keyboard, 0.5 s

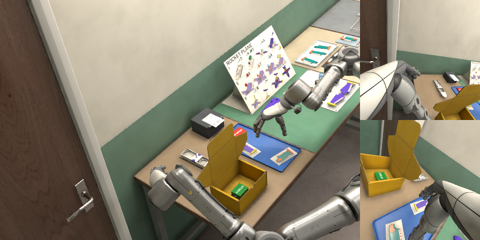R 205 1284 1459, -4 99 -10, -98 -2 17, 97, tips 9 -6 134, 25 108 136, 7 107 135, -12 108 132. L -181 1114 1099, 46 67 58, 78 0 -62, 104, tips 9 10 133, 25 -112 135, 7 -113 135, -11 -113 131. Base. Camera 2218, -9 62 78, 99 15 0

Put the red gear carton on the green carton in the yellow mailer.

R> a49 f4 w59 q21
